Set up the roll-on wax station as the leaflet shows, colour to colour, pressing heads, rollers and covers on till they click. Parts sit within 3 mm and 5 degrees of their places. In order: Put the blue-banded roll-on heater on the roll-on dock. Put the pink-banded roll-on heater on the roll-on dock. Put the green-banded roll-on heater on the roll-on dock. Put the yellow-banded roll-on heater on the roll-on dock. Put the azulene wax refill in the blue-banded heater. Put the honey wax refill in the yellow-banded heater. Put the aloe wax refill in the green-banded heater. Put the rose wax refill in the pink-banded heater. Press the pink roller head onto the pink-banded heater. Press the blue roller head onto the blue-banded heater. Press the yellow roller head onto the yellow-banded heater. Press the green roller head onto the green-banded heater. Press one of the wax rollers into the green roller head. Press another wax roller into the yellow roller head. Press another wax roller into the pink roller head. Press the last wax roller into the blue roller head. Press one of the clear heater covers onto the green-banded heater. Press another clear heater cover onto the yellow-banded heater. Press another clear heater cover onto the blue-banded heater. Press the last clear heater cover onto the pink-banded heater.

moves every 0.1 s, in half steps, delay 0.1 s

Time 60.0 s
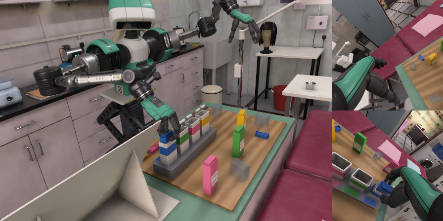C524 R492600430501600501580500440037t515521624i524573625m507573625r490541562l478540556e389556465 L580546532500600500420500560096t515512623i521394624m504394625r487393622l472396602e554536623

R536472551500496500500t500496500i500503500m500503500r500500502
R550488574499494502500r500500502
R559498586499494502500r500500502l501500501
R560502588500494500500e553496485
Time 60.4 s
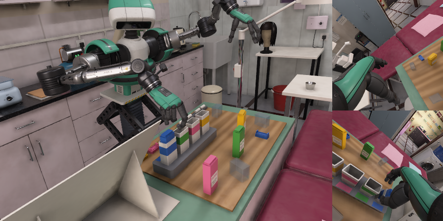C524 R501596444500600500582500443044t515517624i524576625m507576625r490541565l478540558e396555463 L580546532500600500420500560096t515512623i521394624m504394625r487393622l472396602e554536623

R565502586500494500500r500499501e559494485
R570500578500494500500l500499501
R578502571500494500500
R586502560500494500500
